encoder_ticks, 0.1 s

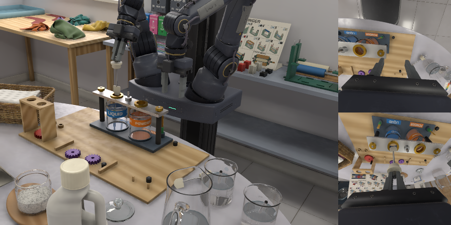R joints -44 3 -2 120 -40 49 50, 379 -63 1036, 49 9 -87, -19 98 0, 9. L joints -18 10 -8 111 -20 64 20, 381 198 971, 0 0 -100, 1 100 0, 58. Torso joints 461. Base. Camera 1292 822 1385, -75 -52 -41, -59 81 5
1548,2087,2022,3418,1596,2604,2622,9,1838,2163,1961,3315,1815,2773,2280,58,461,0,0,2048

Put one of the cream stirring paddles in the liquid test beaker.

1555,2106,2014,3451,1565,2556,2656,0,1838,2163,1961,3315,1815,2773,2280,58,461,0,0,2048
